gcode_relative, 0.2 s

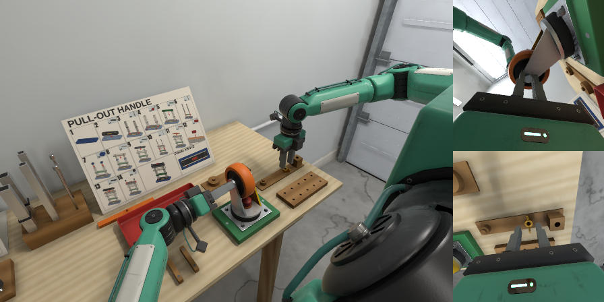R 516 -200 47, -1 0 -100, -2 -100 0, 31. L 492 90 125, -1 -100 2, 70 -2 -72, 16. Base. Camera 103 403 598, 64 -51 -58, -64 -77 -2

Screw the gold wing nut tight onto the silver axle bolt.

T1 G91 G1 X1.0 Y-0.7 Z-17.8
T2 G91 G1 X0.0 Y0.0 Z0.0 A0.0 B0.0 C0.0 S0.0
